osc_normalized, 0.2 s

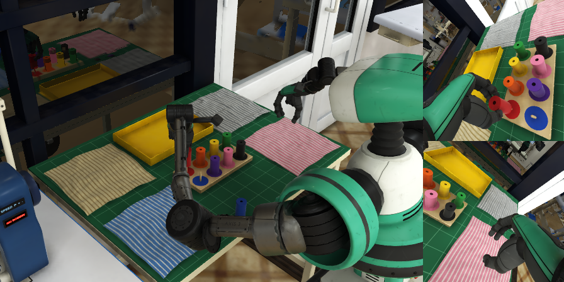R 511 -262 950, -1 0 -100, 100 1 -1, 38, tips 15 20 124, 24 73 125, 7 73 125, -10 41 66, -22 39 60. L 633 65 897, 1 1 -100, -73 68 1, 21, tips 15 -28 124, 24 -65 125, 6 -62 126, -10 -43 56, -22 -42 51. Base. Camera -272 853 1764, 58 -58 -57, -68 -73 4

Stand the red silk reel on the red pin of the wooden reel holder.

[0.000, 0.000, 0.000, 0.000, 0.000, 0.000, 0.19, 0.000, 0.000, 0.000, 0.000, 0.000, 0.000, 0.000, 0.000, 0.000, 0.000, 0.000, 0.000, 0.000, 0.000, 0.000, 0.001, -0.003, -0.050, 0.000, 0.000, 0.000, 0.88, 0.000, 0.000, 0.000, 0.000, 0.000, 0.000, 0.000, 0.000, 0.000, 0.000, 0.000, 0.000, 0.000, 0.000, 0.000, 0.000, 0.000, 0.000]
